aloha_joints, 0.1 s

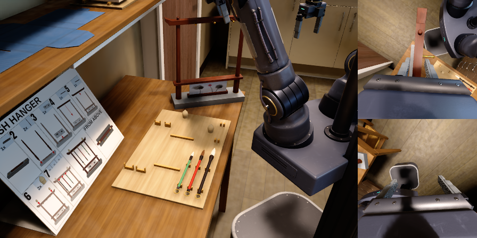R joints -1 2 7 106 -21 76 13, 369 -249 1039, 0 0 -100, 0 -100 0, 110. L joints -2 18 16 73 -2 96 89, 437 145 1148, -12 -35 -93, -95 33 0, 38. Torso joints 471. Base. Camera -481 884 1498, 71 -42 -57, -51 -86 -1
[-0.032, 0.312, 0.274, 1.271, -0.033, 1.681, 1.555, 0.35, -0.010, 0.038, 0.117, 1.842, -0.362, 1.325, 0.227, 1.00, 0.471, 0.000, 0.000, 0.000]

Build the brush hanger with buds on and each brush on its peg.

[-0.065, 0.313, 0.279, 1.155, -0.031, 1.792, 1.598, 0.32, -0.010, 0.038, 0.117, 1.842, -0.362, 1.325, 0.227, 1.00, 0.471, 0.000, 0.000, 0.000]
